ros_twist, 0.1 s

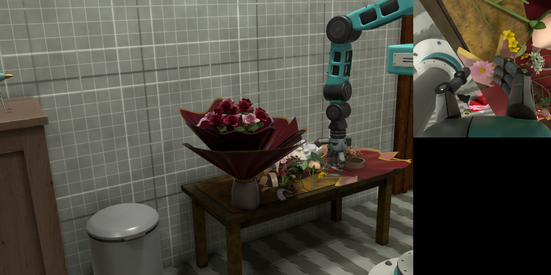R 389 110 59, 0 0 -100, 94 -34 0, 41, tips 0 -28 122, 19 26 123, 0 28 123, -19 25 123. Camera -714 1235 604, 86 -43 -25, -46 -89 -6

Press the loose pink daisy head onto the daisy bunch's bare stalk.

twist: {linear: {x: 0.060, y: 0.040, z: 0.131}, angular: {x: 0.00, y: 0.00, z: 0.00}}
gripper: {position: 0.037}
thumb: {thumb_x: 0.000, thumb_y: 0.000, thumb_z: 0.000}
index: {index_x: 0.000, index_y: 0.000, index_z: 0.000}
middle: {middle_x: 0.000, middle_y: 0.000, middle_z: 0.000}
ring: {ring_x: 0.000, ring_y: 0.000, ring_z: 0.000}
